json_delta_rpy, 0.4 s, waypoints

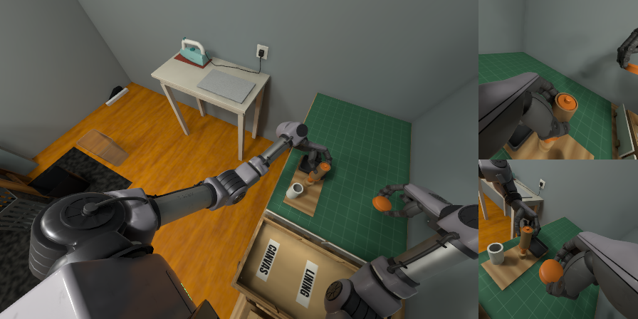R 619 -191 288, -10 14 -99, 82 58 0, 35, tips 15 17 125, 23 71 125, 5 64 126, -12 43 56, -28 40 51. L 652 10 180, -30 -73 -62, -93 37 1, 38, tips 15 -19 124, 23 -73 125, 5 -73 125, -11 -40 62, -27 -37 56. Base. Camera 204 46 798, 32 34 -88, 72 -69 0

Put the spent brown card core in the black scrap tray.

{"right": {"position": {"x": 0.0, "y": 0.2, "z": 0.1}, "grip": 0.21, "thumb": {"thumb_x": 1.8, "thumb_y": 25.3, "thumb_z": -5.2}, "index": {"index_x": -1.0, "index_y": -12.9, "index_z": -3.0}, "middle": {"middle_x": 0.0, "middle_y": -11.9, "middle_z": -4.9}, "ring": {"ring_x": 0.2, "ring_y": -0.5, "ring_z": 0.1}, "little": {"little_x": 0.2, "little_y": 0.1, "little_z": -0.1}}, "left": {"position": {"x": -0.3, "y": 0.2, "z": 64.7}, "grip": 0.25, "thumb": {"thumb_x": 0.9, "thumb_y": -6.0, "thumb_z": -0.7}, "index": {"index_x": 0.0, "index_y": 2.8, "index_z": -0.5}, "middle": {"middle_x": 0.0, "middle_y": 2.9, "middle_z": -0.7}, "ring": {"ring_x": 0.0, "ring_y": -1.0, "ring_z": -1.9}, "little": {"little_x": 0.0, "little_y": -1.0, "little_z": -1.2}}, "base": {"forward": 0.1, "left": 0.1, "turn_left": 0.0}}
